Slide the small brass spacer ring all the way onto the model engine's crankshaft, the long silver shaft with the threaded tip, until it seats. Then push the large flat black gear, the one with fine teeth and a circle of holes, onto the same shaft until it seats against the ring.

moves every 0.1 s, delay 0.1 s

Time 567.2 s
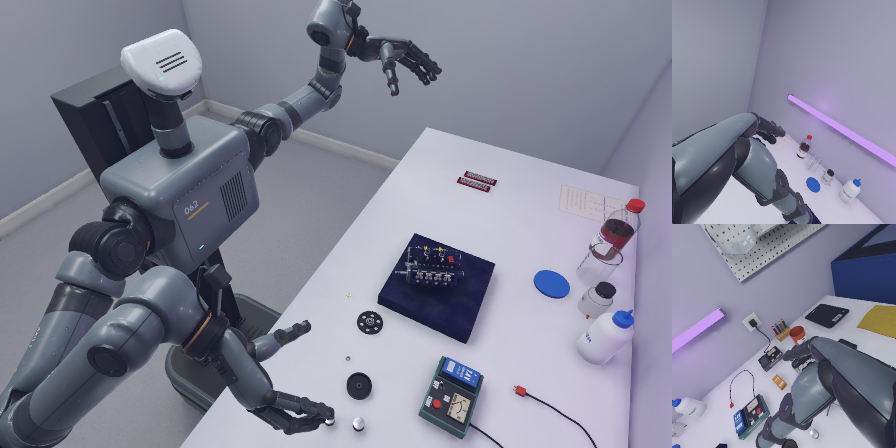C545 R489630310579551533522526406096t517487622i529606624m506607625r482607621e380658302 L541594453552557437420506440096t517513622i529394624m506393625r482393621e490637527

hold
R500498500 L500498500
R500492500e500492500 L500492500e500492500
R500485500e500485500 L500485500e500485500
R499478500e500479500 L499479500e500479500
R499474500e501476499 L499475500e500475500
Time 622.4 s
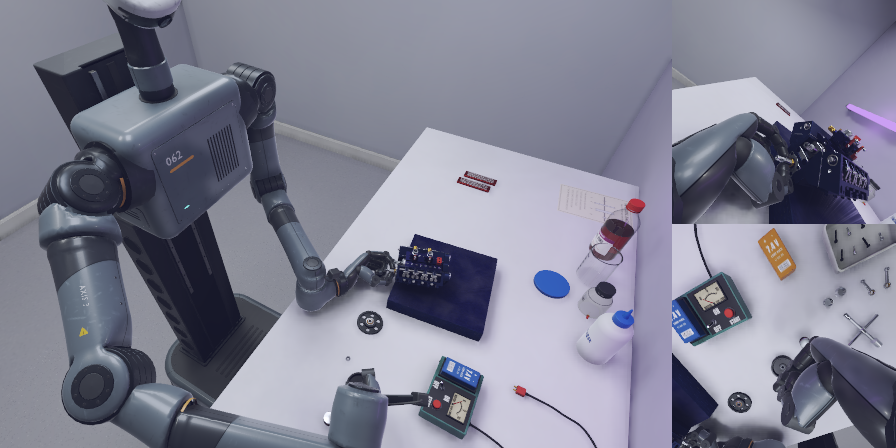C545 R512682330508542590495591459000t524543581i523547624m506544575r487540567e420634307 L536697404597515482481501402000t517463608i525447609m506456573r487459565e451678467

L501499500m500500497r500500497
L502499500r500499498
hold
Li500502499
Lm500500499r500500499
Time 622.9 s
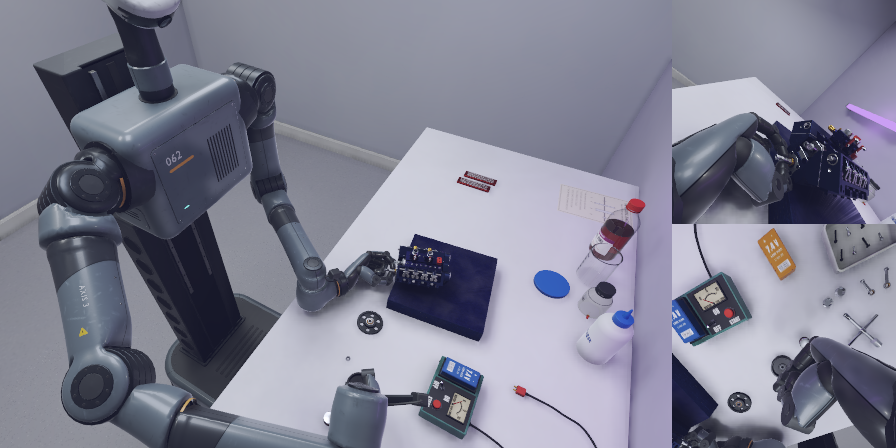C545 R512682330508542590495591458000t524543581i523547624m506544575r487540567e420634307 L537697404597515482481501402000t516461607i524447609m506456569r487459561e451678467

Lt501497499i500503499
Lm500500498r500500498
hold
Lt501500499i500500499m500500501r500500501
Lt501504500i500495500m500500505r500501504
Lt501508501i501492500m500500506r500500506
Li501492501m500500506r500501505
L500500500t501506501i500493501m500500503
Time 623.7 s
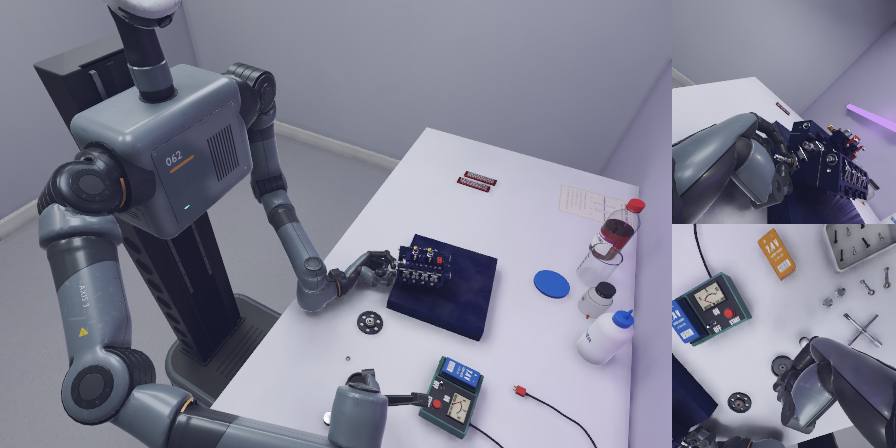C545 R512682330508542590495591459000t524543581i523547624m506544575r487540567e420634307 L537696404597514482481501402002t517466607i525441608m506456573r487459565e451678467

Lt501505501i500497501
hold
Li500501500
L500500500
hold
L500500500
L499500500
Lt499500500
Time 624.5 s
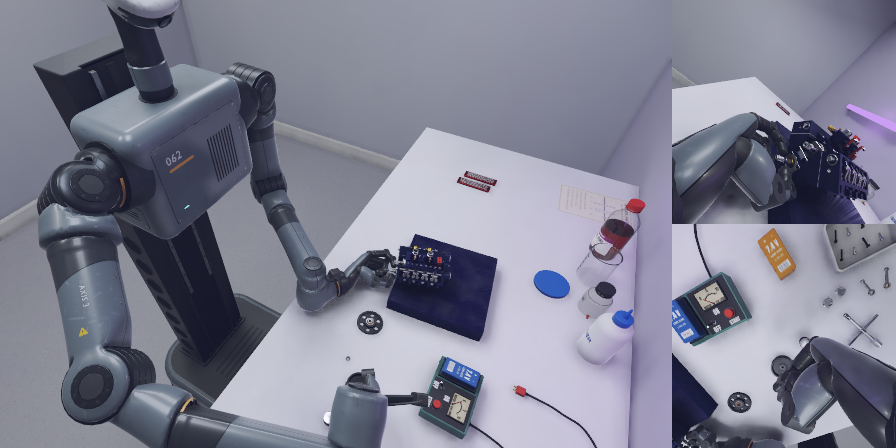C545 R512682330508542590495591459000t524543581i523547624m506544575r487540567e420634307 L536697404597515482481501402007t518471608i525438609m506456575r487460566e451678467

L499499500
L499497501t500498500
L499497501t500498500
L499498501
hold
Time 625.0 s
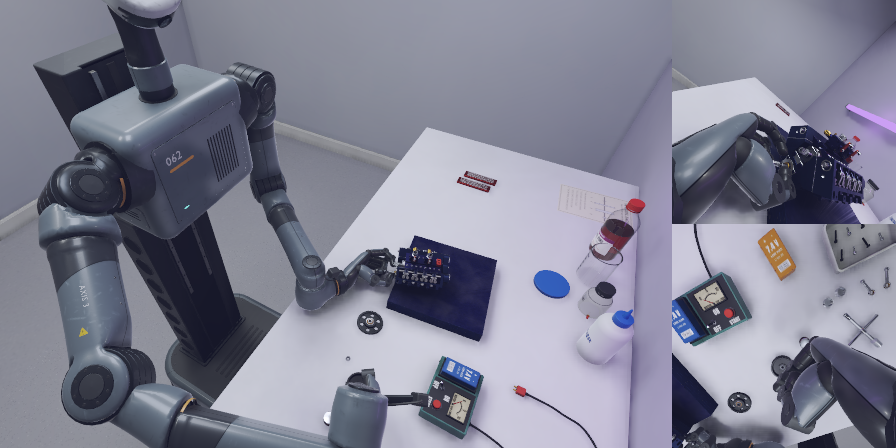C545 R512682330508542590495591459000t524543581i523547624m506544575r487540567e420634307 L536696404597515482481501402006t517470608i525439609m506456575r487460566e450678467

hold
Lt500498499
hold
L500501499
L500502499t500500499i500503500
L500502499t500501500i499505500
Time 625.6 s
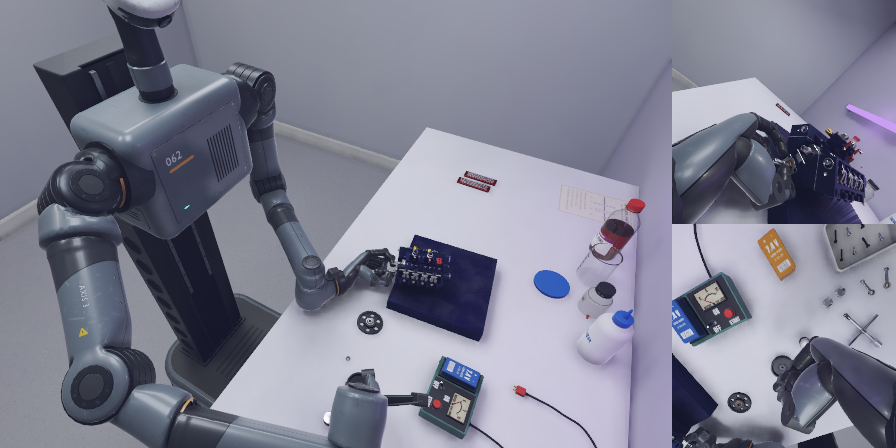C545 R512682330508542590495591459000t524543581i523547624m506544575r487540567e420634307 L536696404597515482482501402005t517469607i525439609m506456575r487460566e450678467

L500501498
Li499505500
Li499505500
Li499505500
Lt500498500i500501499
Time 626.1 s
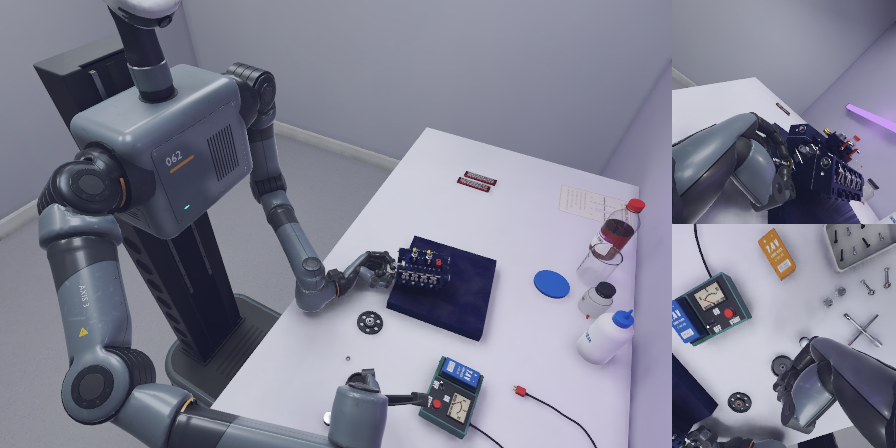C545 R512682330508542590495591458000t524543581i523547624m506544575r487540567e420634307 L536696403597515482482501402002t517470608i525446610m506456575r487460566e450678466

L500500500t501496499i500502498m500500498r500499498
Li500502498m500500497r500500497
Lt501496499i500504498r500500497
L501501500t500497499i500503498m500500497r500500497
L502501500m500500497r500500497
L503501499t500496499m500500497
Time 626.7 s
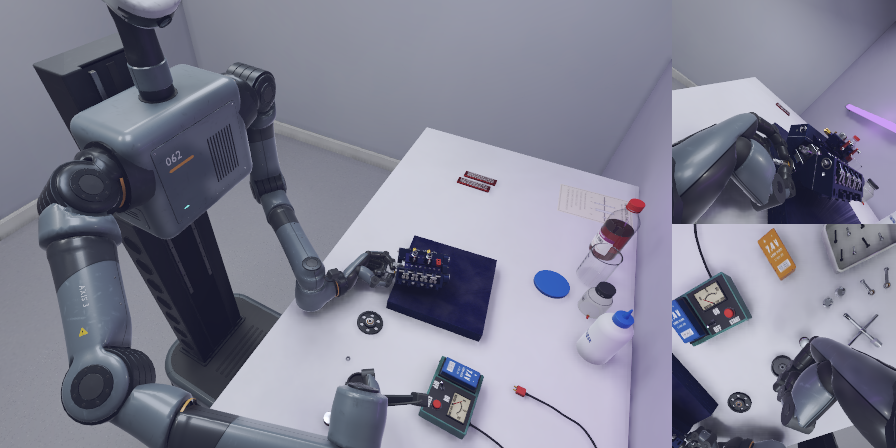C545 R512682330508542590495591458000t524543581i523547624m506544575r487540567e420634307 L536696403597515482481501402001t518468608i525446609m506456571r487460563e450678466

Li500504499m500500497r500499498
L503500499
Lr500499499
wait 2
Lt500498499i500502499
Lt500500499i500501500
Lt500501500i500499500
Lt500502500i500498500
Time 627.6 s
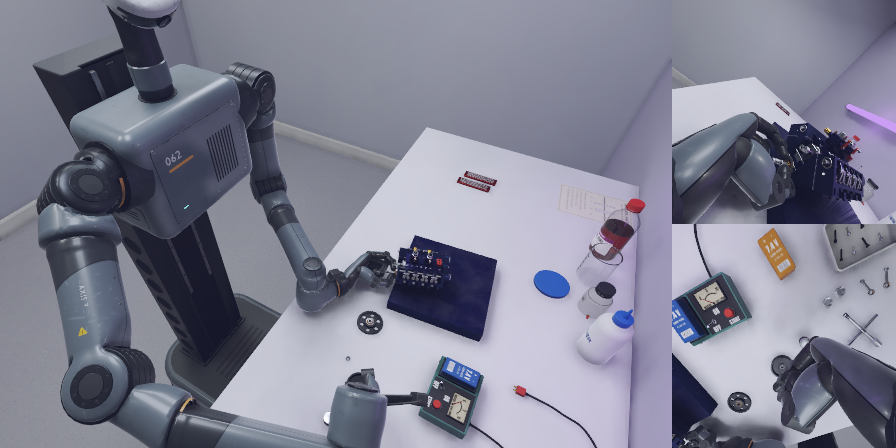C545 R512682330508542590495591458000t524543581i523547624m506544575r487540567e420634307 L537696403597515482481501402001t518469607i525446609m506456568r487459560e451678466

Lt500503500i500497500
Lt500504500i500496500
Lt500506502i501490501m500500503r500501503
Lt500505501i501489501m500500505r500501504
Li501490501m500500505r500501505
Lt500503500m500500504r500500504
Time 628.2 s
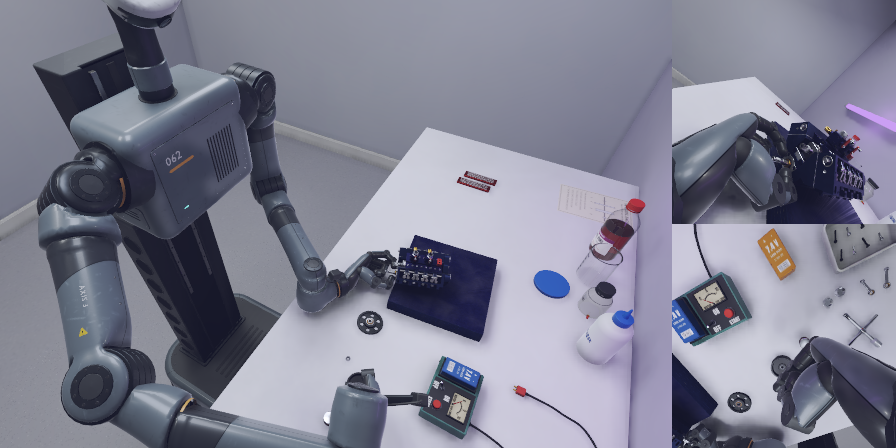C545 R512682330508542590495591458000t524543581i523547624m506544575r487540567e420634307 L537696403597515482481501402011t518474608i526436609m506456571r487460563e451678466

Li500501500
Lt500497500i500503500m500500502
Lt500498500i500502500m500500501
Lt500497499i500502499m500500497r500500497
Lt500497499i500502499
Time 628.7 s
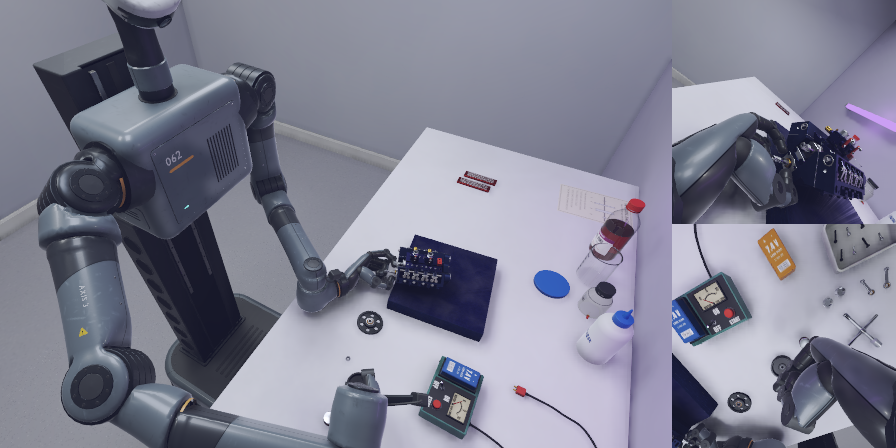C545 R512682330508542590495591459000t524543581i523547624m506544575r487540567e420634307 L537696403597515482481501402010t518473607i526436609m506456574r487459566e451678466

L499500501t500498500
L495500502m500500497r500500497e500500504
L488499503t500499500i500501500m500500497
L481497504t500498500i500502500m500500497r500500497
L478494504502501501500t500499500i500501500m500500499r500500499
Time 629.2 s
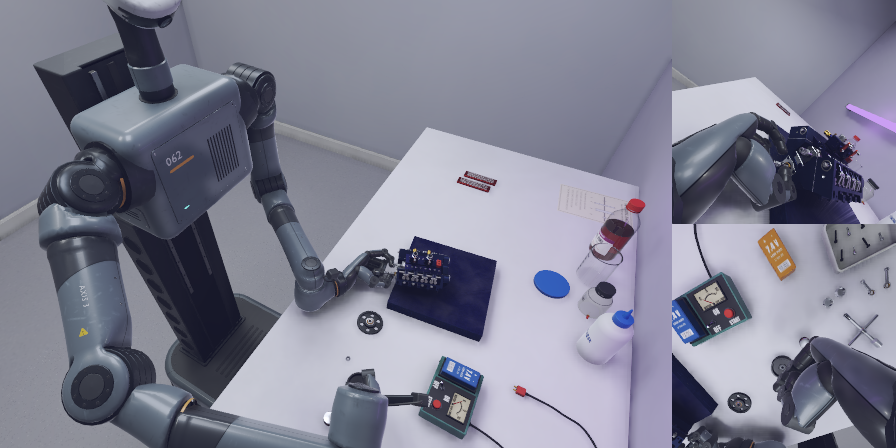C545 R512682330508542590495591459000t524543581i523547624m506544575r487540567e420634307 L533696404597515482481501402007t518470607i525438608m506456569r487459561e449678468

L479492502504503503500t499504501i500496501m500500502r500500502
L483492499507505505500t500509501i501491501m500500506r500500505
L488493496511506507500t500510502i501490501m500500506r500500506
L492495494513508508500t500507501
L494496493513509509500t500503500r500500502e501499510
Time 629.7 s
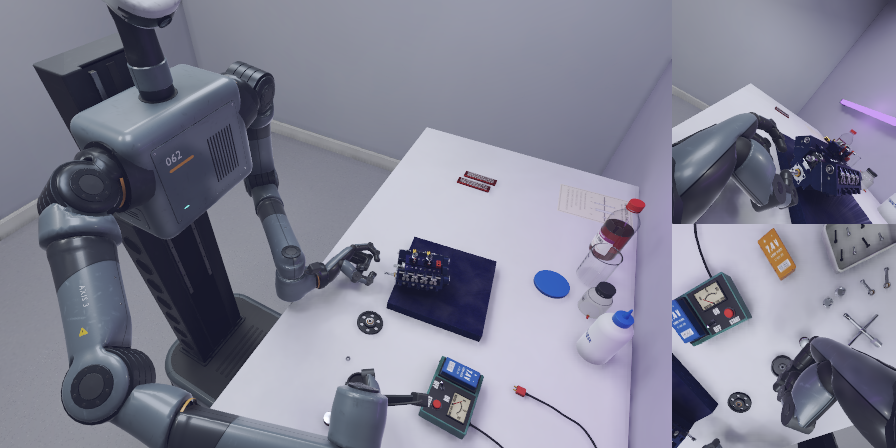C545 R512682330508542590495591459000t524543581i523547624m506544575r487540567e420634307 L524693403594526477473512405018t518478608i526430609m506456574r487460566e444677474

L494497493513509509500e503499509
L495497493514509509500
L495497492514509510500
L496497491514509510500
L496497491514509509500
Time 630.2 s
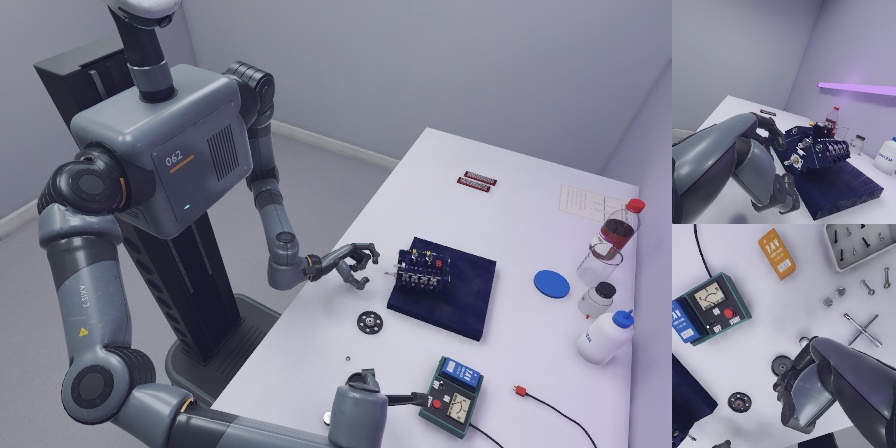C545 R512682330508542590495591459000t524543581i523547624m506544575r487540567e420634307 L521692399582549472454529416021t517480608i526428609m506456575r487460567e445677477

L497497492513509509500
L498498492513509510500
L498498491514509510500
L498498490514509509500e508501496
L498499490514509510500e509501495
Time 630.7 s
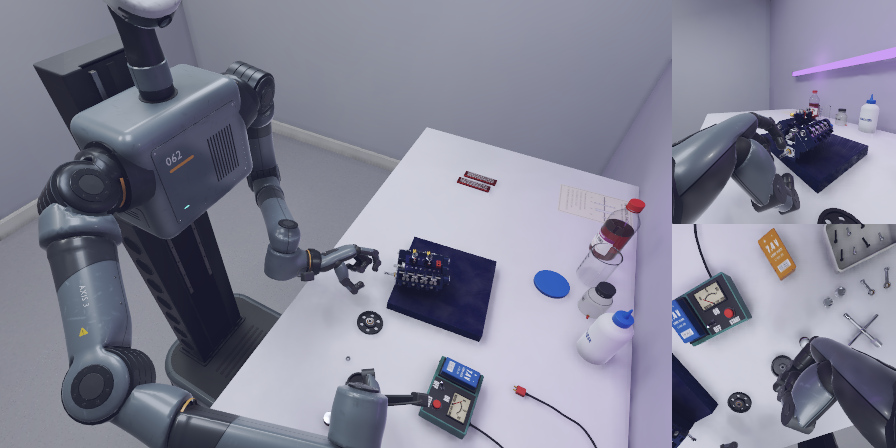C545 R512682330508542590495591458000t524543581i523547624m506544575r487540567e420634307 L519691394568569475435539434021t517480608i526428609m506456575r487460567e447677477

L499499491513509510500
L499499491513509510500
L500499490514509509500
L500499489514509509500
L500501489514509510500
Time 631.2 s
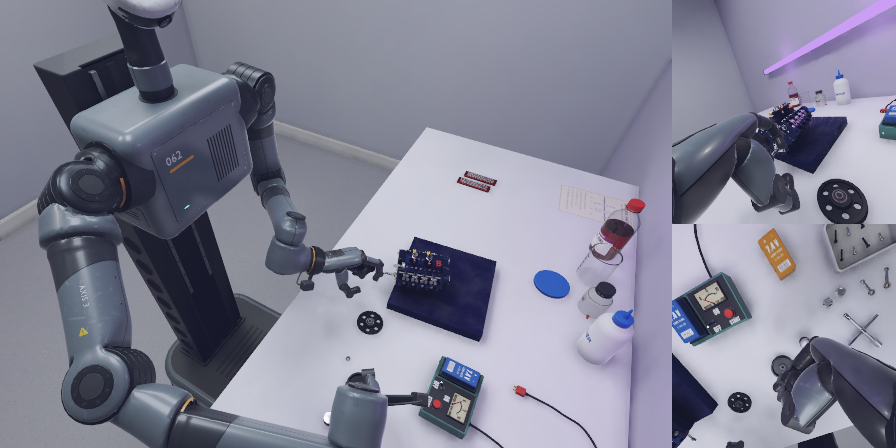C545 R512682330508542590495591458000t524543581i523547624m506544575r487540567e420634307 L518692389551585486419541457021t517480608i526428609m506456575r487460567e451678472

L501501489514509510500
L502500489513509510500
L501501489513509510500
L502502489514509510500
L502501488514509510500
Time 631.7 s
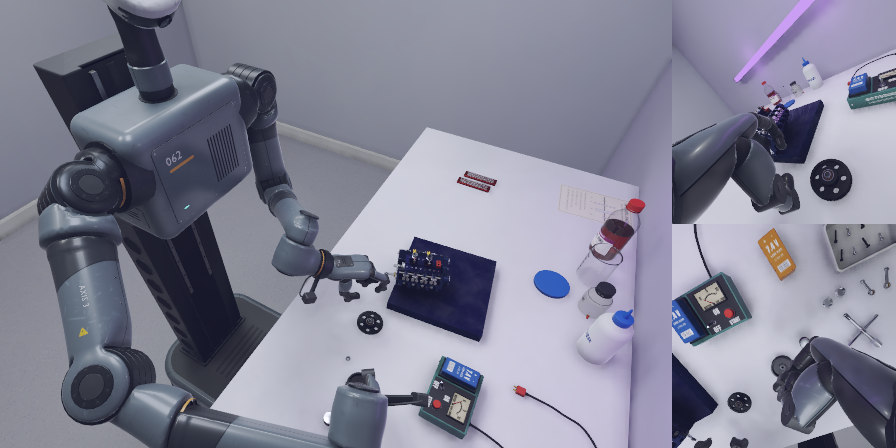C545 R512682330508542590495591458000t524543581i523547624m506544575r487540567e420634307 L518693384533594503408533481021t517480608i526428609m506456575r487460567e456677463

L503502489513509509500
L503502489513509509500
L503503489513509510500
L503503488513509510500e517494481
L503503490511507507500
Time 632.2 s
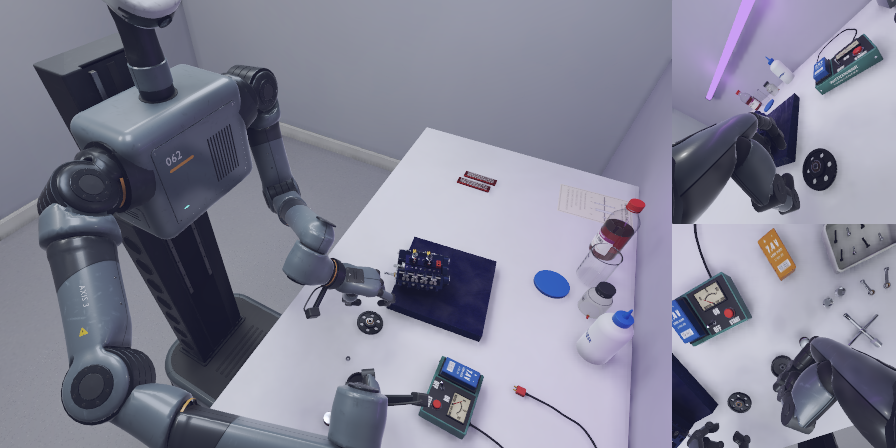C545 R512682330508542590495591458000t524543581i523547624m506544575r487540567e420634307 L519694378518596523402518504021t517480608i526428609m506456575r487460567e464675453

L503501494507505505500
L501500497504503503500
L500500499
hold
hold
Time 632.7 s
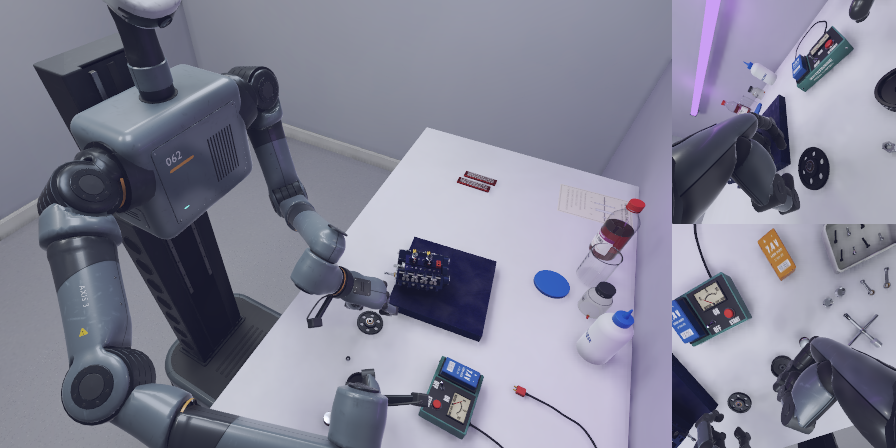C545 R512682330508542590495591458000t524543581i523547624m506544575r487540567e420634307 L520695376514594532401511512021t517480608i526428609m506456575r487460567e466674449

L500506500
L501512500
L501518500
L501522500
L500519500
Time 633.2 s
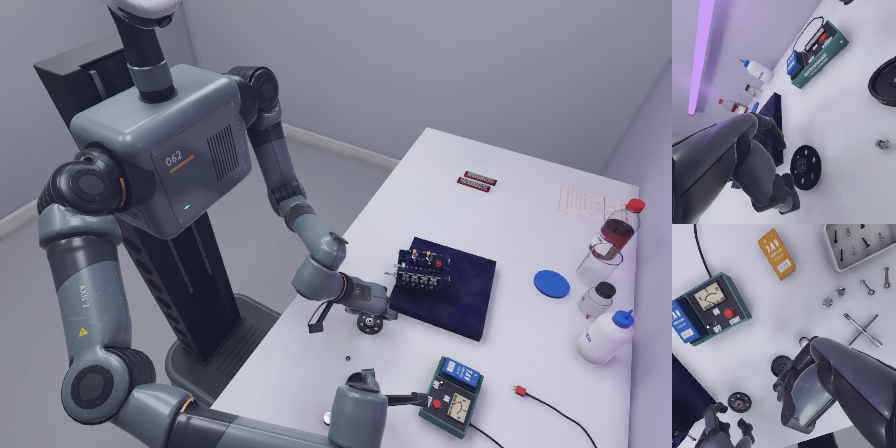C545 R512682330508542590495591458000t524543581i523547624m506544575r487540567e420634307 L520702376514594532401511511021t517480608i526428609m506456575r487460567e465674450

L500513500
L500508500
L500505500
L500503500
hold
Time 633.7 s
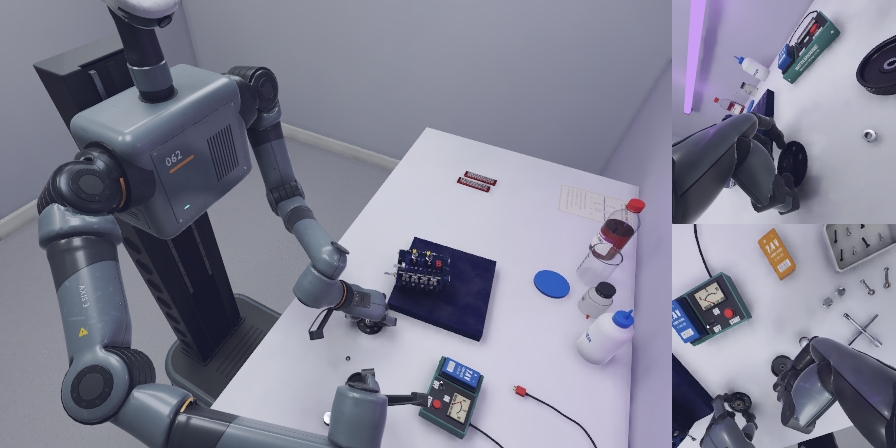C545 R512682330508542590495591458000t524543581i523547624m506544575r487540567e420634307 L520706376514594532401511512021t517479607i526428609m506456575r487460567e464675451

hold
Lt501498500i500503500
Lt501495500i500505500
hold
Li500505500
L500501501i500505500
Li499505500
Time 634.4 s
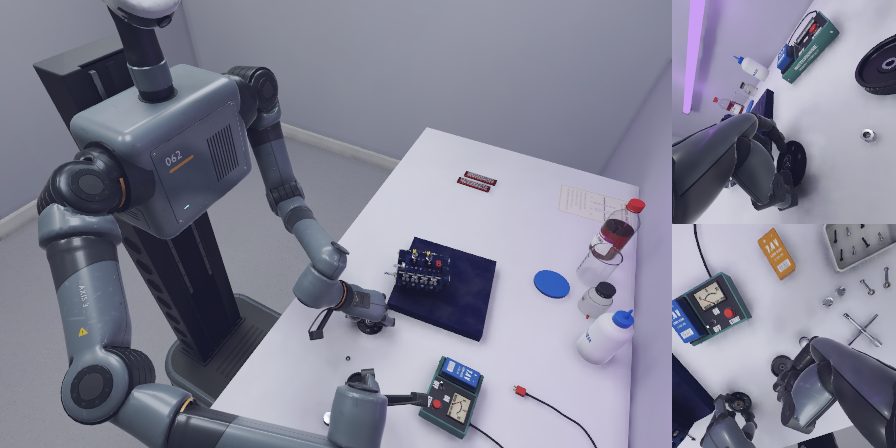C545 R512682330508542590495591459000t524543581i523547624m506544575r487540567e420634307 L520706376514594531401511512013t517475607i526434609m506456575r487460567e464675451

Lt500498501i500501500
Lt501500500i500502499
Lt501495498i500506497m500500498r500500498
Lt501492497i499510495m500500497r500500497
Lt501491497i499511495
Lt501490497i499512495m500500497r500500497
Lt502492497i499511495m500500497r500500497
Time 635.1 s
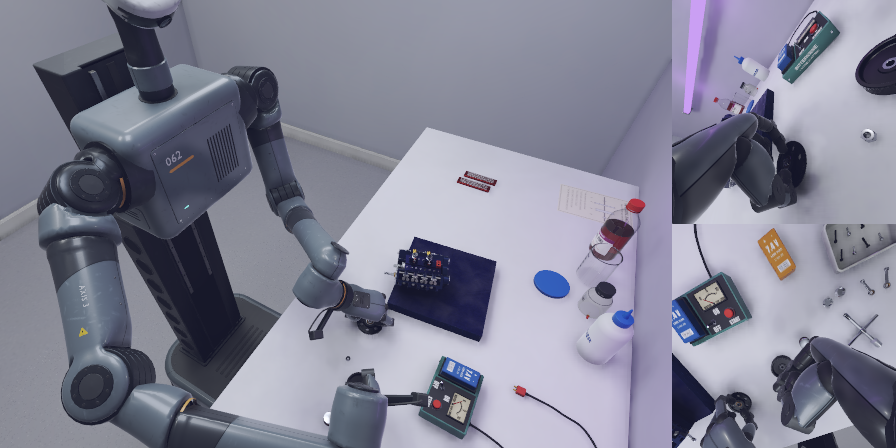C545 R512682330508542590495591458000t524543581i523547624m506544575r487540567e420634307 L520706376514594531401511512012t516474607i526435609m506456572r487460564e464675451

Lt502491497m500500497
Lt503490496i499512494m500500497r500500497
Lm500500497
L500500501m500500497r500500497
L500497501
L501493501t503492497i499510496m500500497r500499498
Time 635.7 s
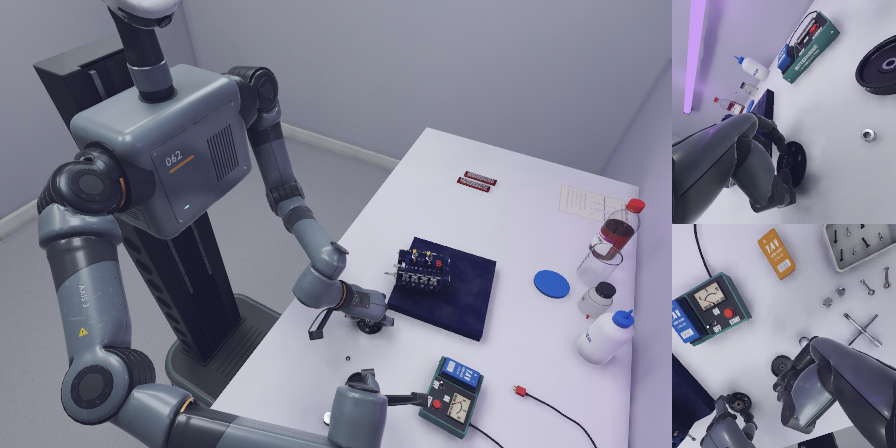C545 R512682330508542590495591459000t524543581i523547624m506544575r487540567e420634307 L520706376514594532401511512012t516474608i526435609m506456566r487460559e464675451

L501489500t502495498i499507497r500499498
L500484500t502496498i499506498m500499498
L499481500r500499499
L500483500r500498499
L500488500
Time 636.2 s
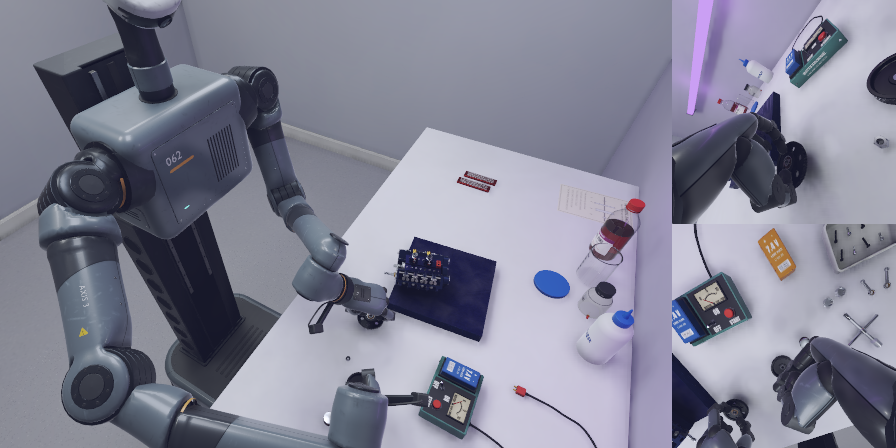C545 R512682330508542590495591459000t524543581i523547624m506544575r487540567e420634307 L520699376514594531401511512012t517474608i526436610m506455563r487458557e465674450

L500494500
hold
hold
L499499502498498499500
L498498504496496497500
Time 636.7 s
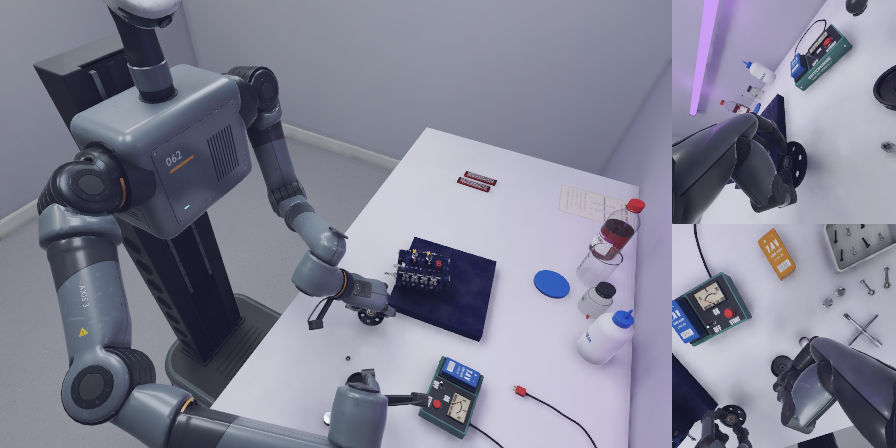C545 R512682330508542590495591459000t524543581i523547624m506544575r487540567e420634307 L520696376514594531401511511012t517474608i526436610m506455563r486457556e465674450

L497497507493494495500
L496495509491493493500
L495495511489491492500
L495495512488490491500
L496496513487489490500
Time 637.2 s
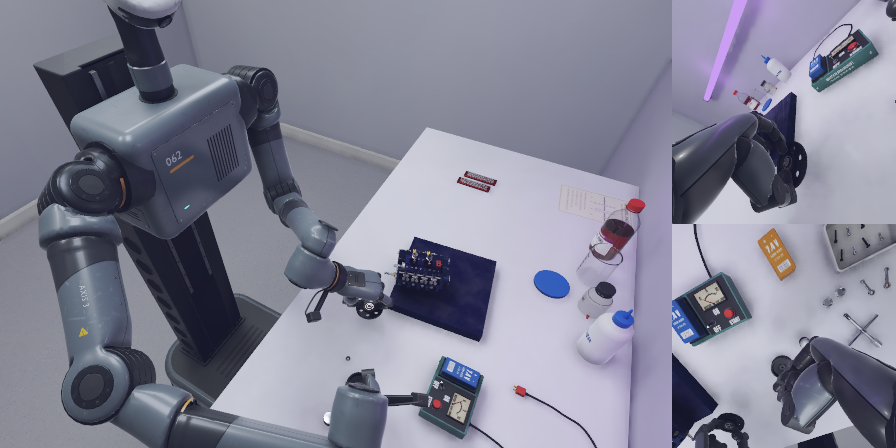C545 R512682330508542590495591459000t524543581i523547624m506544575r487540567e420634307 L518694381523596516403524493012t517474608i526436610m506455563r486457556e460677457

L497496512488489491500
L497497511488490491500
L497498511488490490500
L497499512488490490500e492501515
L497499511488490491500
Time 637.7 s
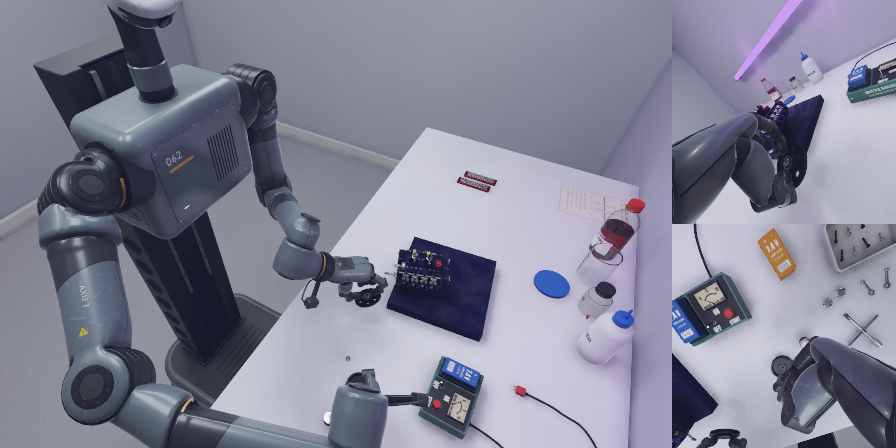C545 R512682330508542591495591459000t524543581i523547624m506544575r487540567e420634307 L517693386538592499412536468012t517474608i526436610m506455563r486457556e453678465

L498499511488489491500
L498500511488489491500
L499500511488490491500
L499501510488490491500
L500502511488490490500
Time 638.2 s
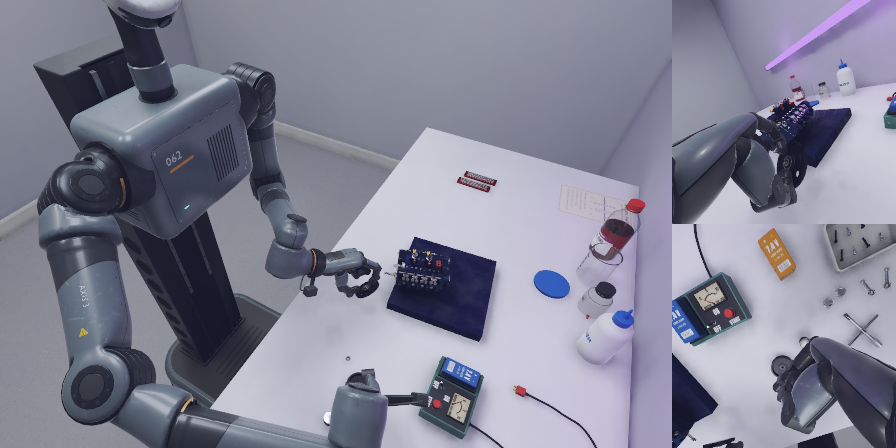C545 R512682330508542590495591459000t524543581i523547624m506544575r487540567e420634307 L517692391552584489425539446012t517474608i526436610m506455563r486457556e448678470

L500502511488489490500
L500502510488489491500
L501502509487490491500
L502504509487490491500
L502504509488490491500
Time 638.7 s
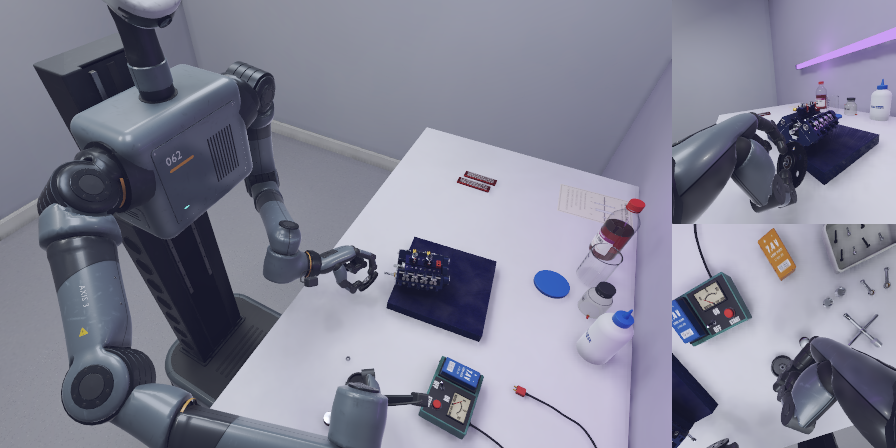C545 R512682330508542590495591459000t524543581i523547624m506544575r487540567e420634307 L518693397570569481446534423012t517474608i526436610m506455563r486457556e444677473

L502504509488489491500
L502505509488489490500
L503505509488490490500e500500498
L504505508488490491500e501500497
L504506508488490491500e500500495
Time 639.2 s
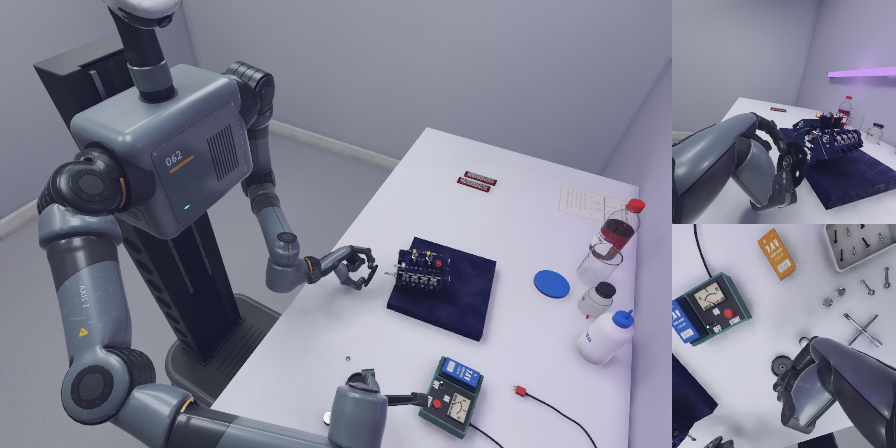C545 R512682330508542590495591459000t524543581i523547624m506544575r487540567e420634307 L519695401583552482465523409012t517474608i526436610m506455563r486457556e443677472

L504507508488490491500
L505507508488490492500
L505506507489491492500
L504505505492493494500
L502503503495496497500
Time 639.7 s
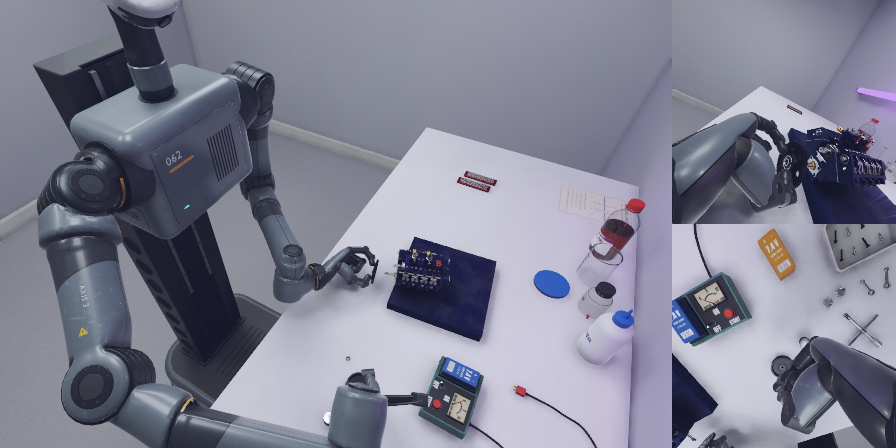C545 R512682330508542590495591458000t524543581i523547624m506544575r487540567e420634307 L522698405593535487484507401012t517474608i526436610m506455563r486457556e442677468

L501501501497498499500
hold
hold
L503500499
L507499497
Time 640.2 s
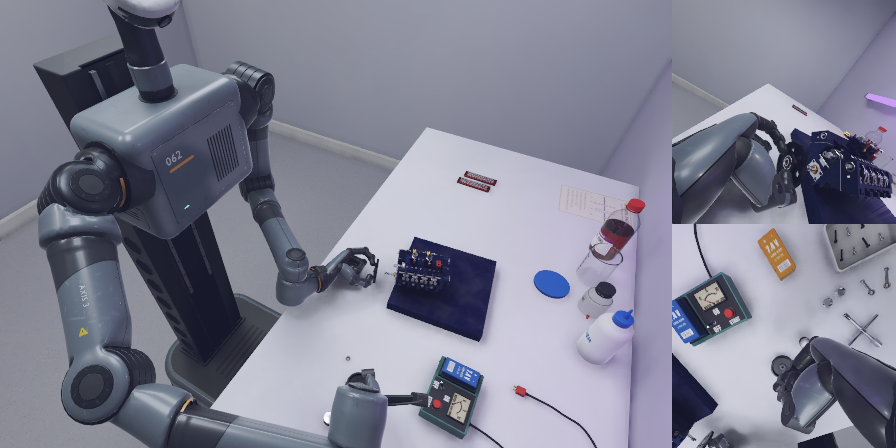C545 R512682330508542590495591459000t524543581i523547624m506544575r487540567e420634307 L523698406594533489487503401012t517474608i526436610m506455563r486457556e442677467

L508499497500499500500
L507499497
L504500498
hold
hold
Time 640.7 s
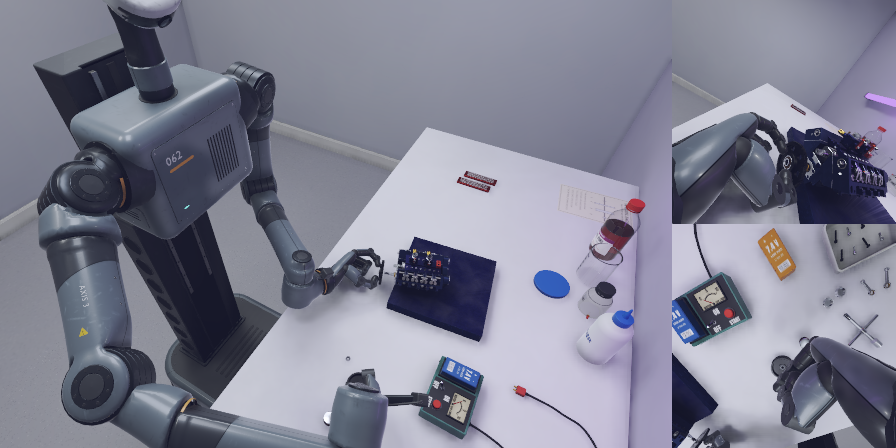C545 R512682330508542590495591459000t524543581i523547624m506544575r487540567e420634307 L526698404594533490488503401012t517474608i526436610m506455563r486457556e444678465

hold
L501500501
L502500501
L503499500
L504499499
L504500499
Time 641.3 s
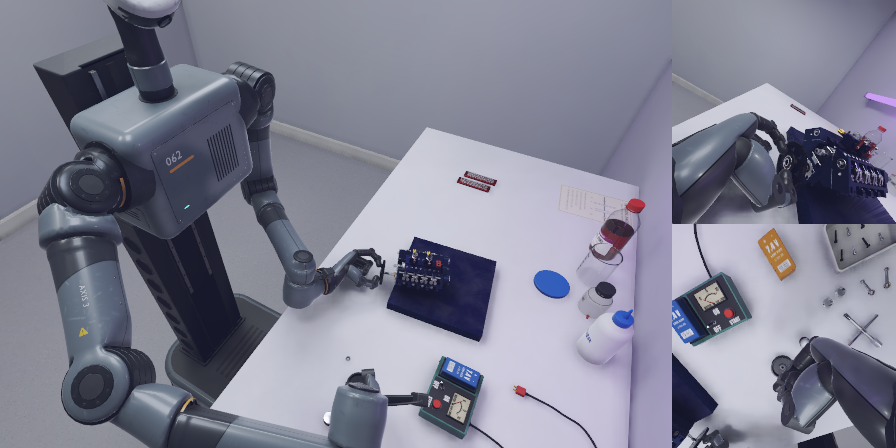C545 R512682330508542590495591458000t524543581i523547624m506544575r487540567e420634307 L527698404594533490488503401012t517474608i526436610m506455563r486457556e444678465

L503500499
hold
hold
hold
L501500500
L502501500
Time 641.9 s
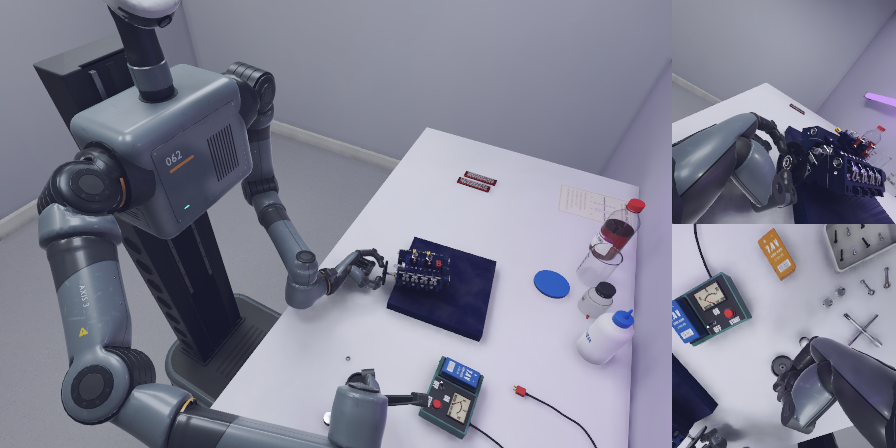C545 R512682330508542590495591459000t524543581i523547624m506544575r487540567e420634307 L528698404594533490488503401012t517474608i526436610m506455563r486457556e445678464

L503501500
L504500500t502495497
L504499499
L503500499
hold
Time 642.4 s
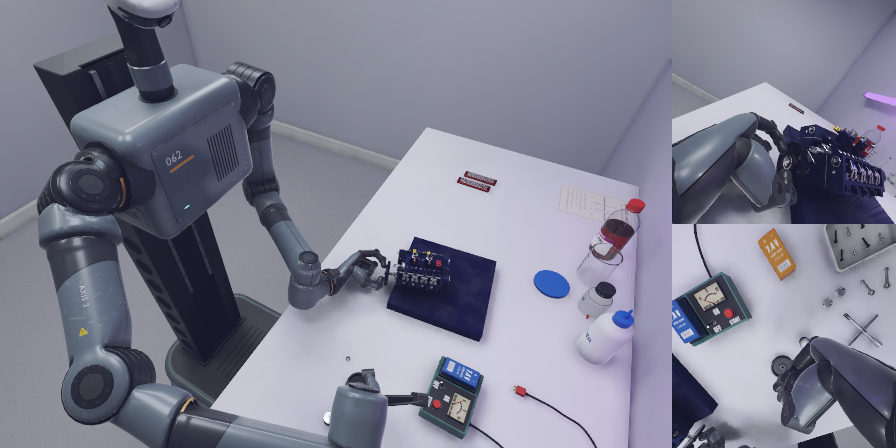C545 R512682330508542590495591458000t524543581i523547624m506544575r487540567e420634307 L530698404594533490488503401012t517474608i526435610m506455563r486457556e446678463

hold
hold
L500499500
L501498500
hold
L501499499
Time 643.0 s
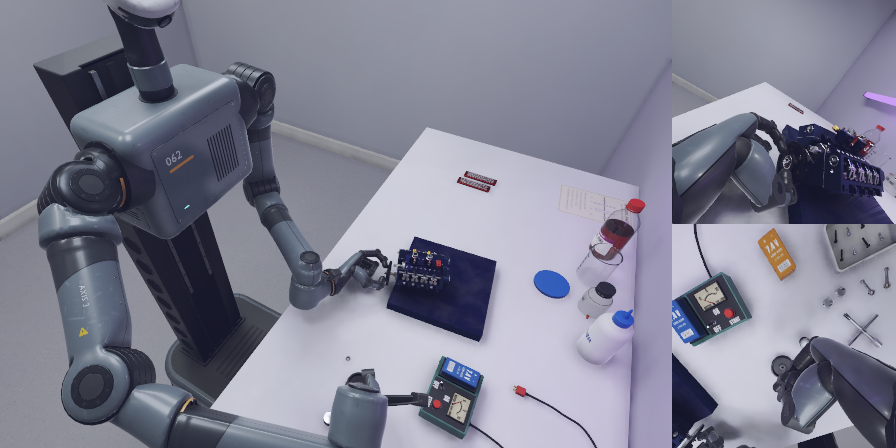C545 R512682330508542590495591459000t524543581i523547624m506544575r487540567e420634307 L531698404594533490488503401012t517474608i526435610m506455563r486457556e446678463

hold
L501500499
L501501499i499507496
Lt502494498i499508496
L501501500t502496498i499507496
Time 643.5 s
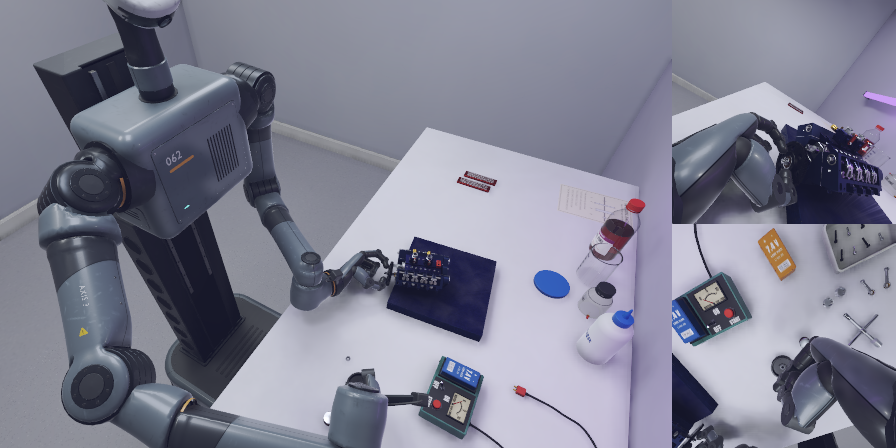C545 R512682330508542590495591458000t524543581i523547624m506544575r487540567e420634307 L531698403594533490488503401012t517473608i526435610m506455563r486457556e446678463

hold
L501500501t501495498i499508496
L502499501t501496498i499507497
hold
L501500500
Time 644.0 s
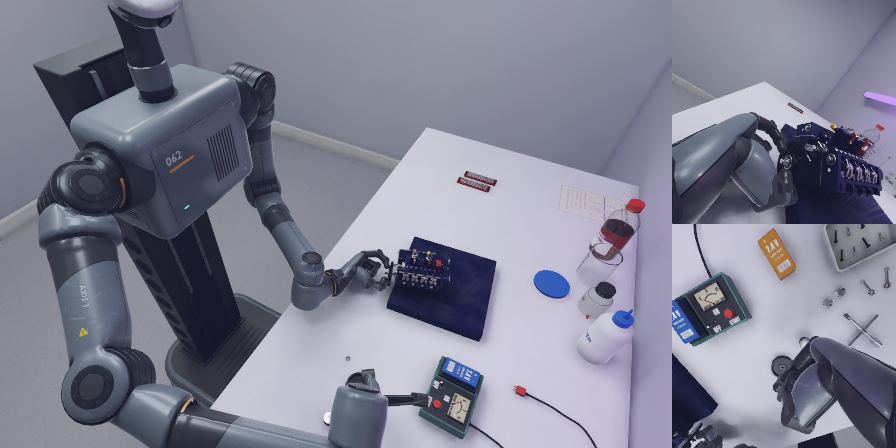C545 R512682330508542590495591459000t524543581i523547624m506544575r487540567e420634307 L532698403594533490488503401012t517474608i526435610m506455563r486457556e447678463

hold
L500500500
hold
hold
L501499499
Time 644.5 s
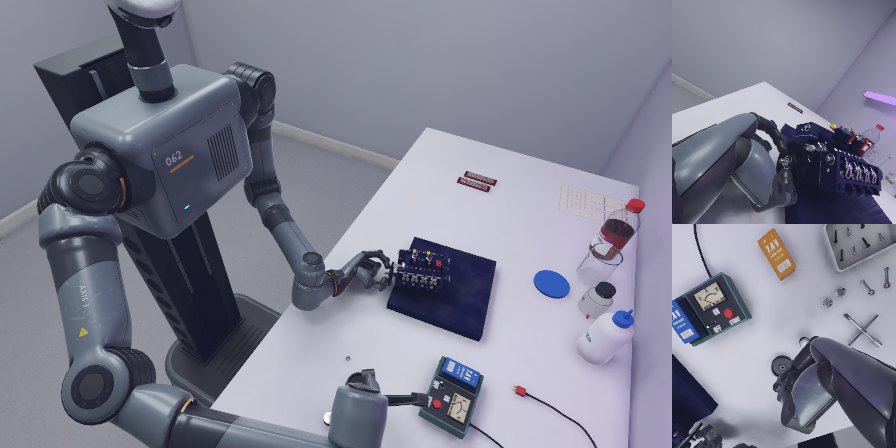C545 R512682330508542590495591459000t524543581i523547624m506544575r487540567e420634307 L532698403594533490488503401012t517474608i526435610m506455563r486457556e447678463

L502499499
L503500499
L503500499e506500500
L503500499
L503499499
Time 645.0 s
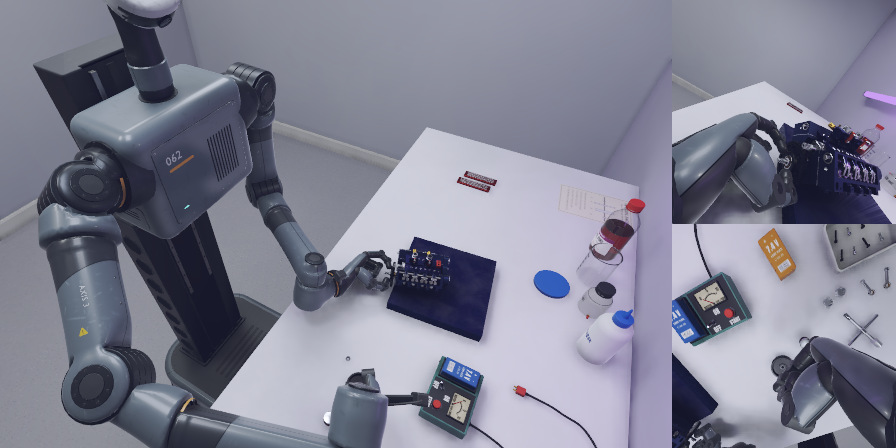C545 R512682330508542590495591458000t524543581i523547624m506544575r487540567e420634307 L533698403594533490488503401012t517474608i526435610m506455563r486457556e449678462

Lt501494497i499508496
Li499509496
Lt502492497i499510495
L502499500t502491497i499511495
Lt502489495i499513493
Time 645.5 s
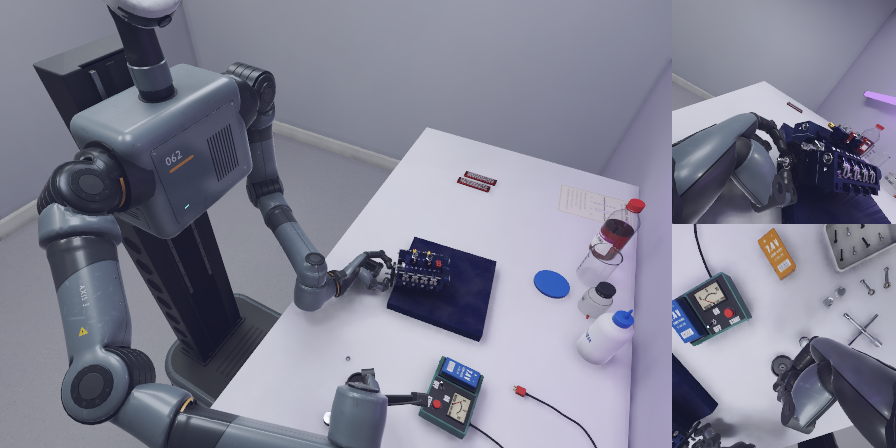C545 R512682330508542590495591458000t524543581i523547624m506544575r487540567e420634307 L533698403594533490488503401012t517474608i526435610m506455563r486457556e449678462

L502497500501500501500t503487495i499515493
L502495500501500502500t503487494
L502492500501500504500
L502488499501500505500
L502486499501501506500
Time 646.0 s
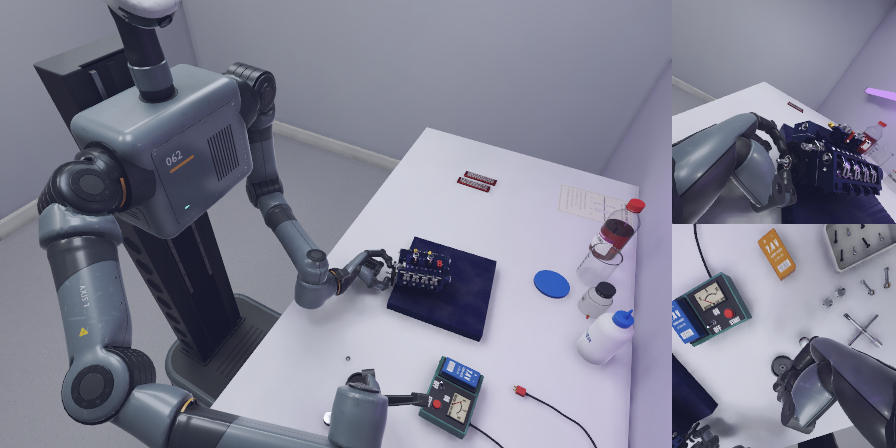C545 R512682330508542590495591458000t524543581i523547624m506544575r487540567e420634307 L534696403592539491488504401012t516474608i526435610m506455563r486457556e448678462

L502487499501501506500
L501489499501500505500
L501491499501500503500
hold
L499496500
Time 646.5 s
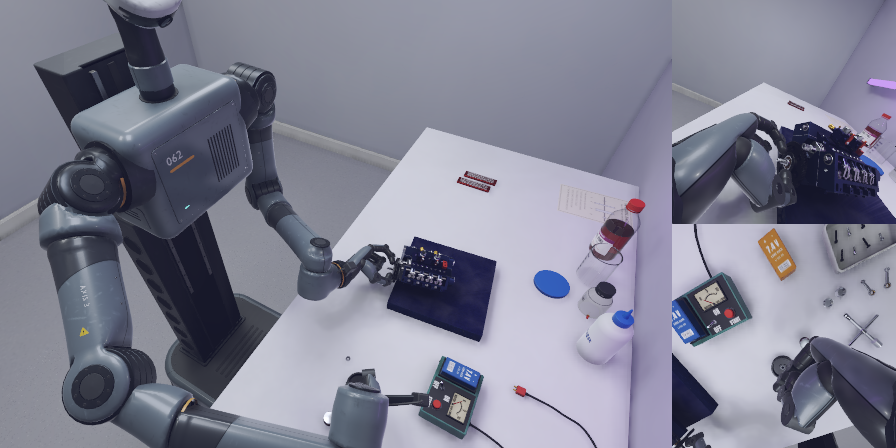C545 R512682330508542590495591459000t524543581i523547624m506544575r487540567e420634307 L534693403588546491487505401012t516474608i526436610m506455563r486457556e448677461

L499497500
hold
L499498500500500500500
L503498499
L507498499500499500500
L513499498
L516500497500499500500e517500496
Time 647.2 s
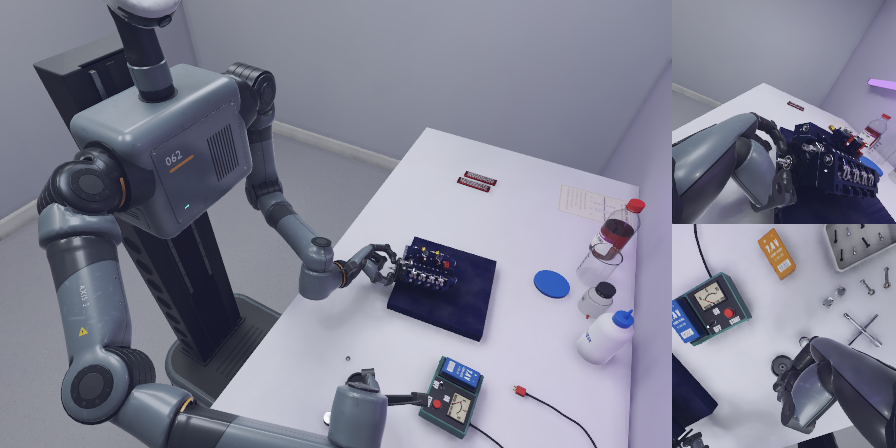C545 R512682330508542590495591458000t524543581i523547624m506544575r487540567e420634307 L536693403588546492488505401012t516474608i526436610m506455563r486457556e449677459

L514501497500499499500e521500499
L510503498500499498500e517499500
L505502499500499498500e509499500
L502503500500500499500
hold
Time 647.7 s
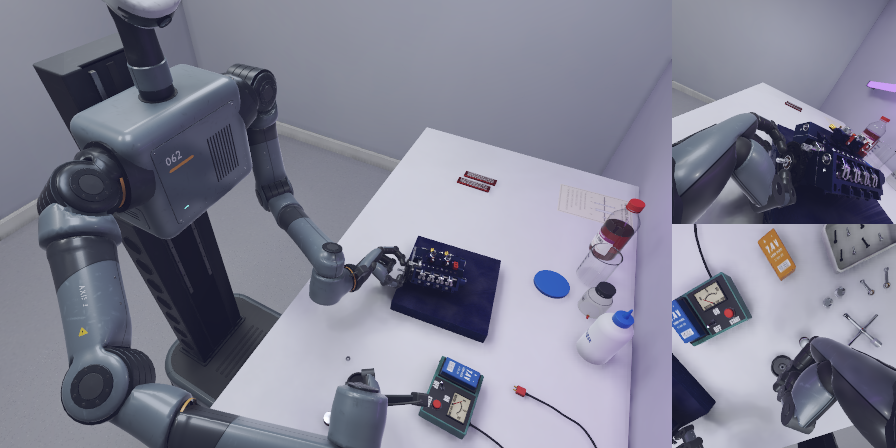C545 R512681330508542590495591458000t524543581i523547624m506544575r487540567e420634307 L541693402590543493490504401012t516473608i526435610m506455563r486457556e456677459

L501505501500500500500
L501504501
hold
hold
hold
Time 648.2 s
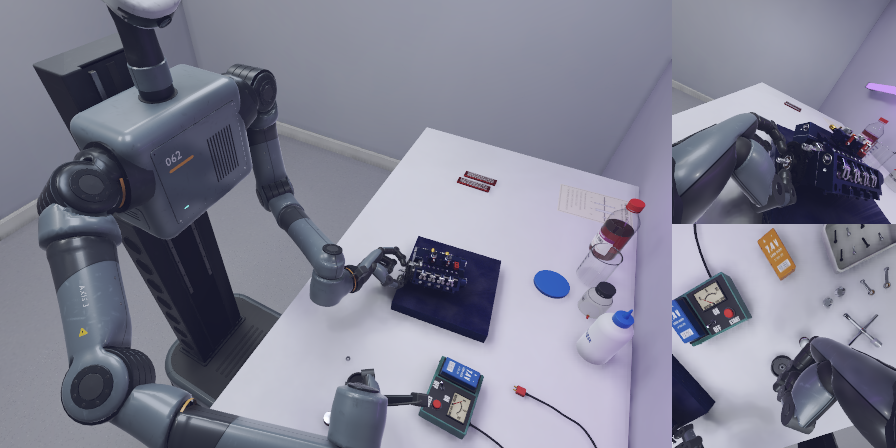C545 R512682330508542590495591459000t524543581i523547624m506544575r487540567e420634307 L541693401590542493490504401012t516474608i526435610m506455563r486457556e456677459

L501503501t504489496i499512494
L501502500t501496499i499505498
L501501500t500501500i500499500
hold
Lt500503500i500497500
Lt500503500i500497500
Lt500506500i501493500m500500501r500501501
Lt501509501i501490499m500501505r500501505
L500500501t501509501i501493499m500502507
